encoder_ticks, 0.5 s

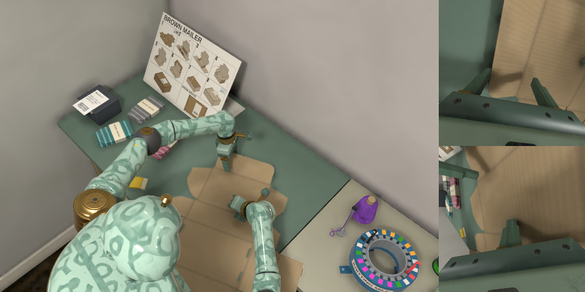R joints 52 -7 -59 60 80 -66 37, 485 185 17, 6 69 -73, 47 -66 -59, 0. L joints 79 39 -85 54 117 -86 -20, 596 334 43, 7 -16 -98, -86 -52 3, 86. Torso joints 382. Base. Camera 5 -326 1258, 39 48 -79, 78 -62 0
2640,1968,1374,2728,2958,1292,2470,0,2951,2488,1076,2663,3374,1067,1818,86,382,0,0,2048

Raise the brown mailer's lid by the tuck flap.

2640,1956,1371,2697,2951,1300,2458,0,3034,2511,989,2833,3378,955,2000,44,381,0,0,2048
